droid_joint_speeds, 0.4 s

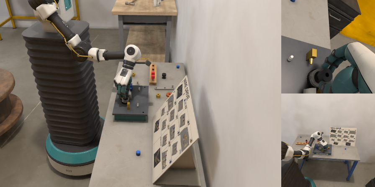R joints 30 1 67 -36 -107 98, 478 -347 910, -3 1 -100, -29 -96 0, 24, tips 14 27 124, 24 66 125, 6 65 125, -10 43 56, -22 42 51. Torso joints 443. Base. Camera 760 -1449 1696, -15 81 -57, 98 18 0

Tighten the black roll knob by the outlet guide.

[-0.55, 0.08, 0.85, 0.22, 0.77, -1.53, 0.69, 0.003, -0.005, 0.000, 0.000, 0.003, 0.000, 0.000, 0.009, 0.000, 0.000, -0.001, 0.008, 0.000, 0.000, 0.000, 0.000, 0.000, 0.000, 0.000]
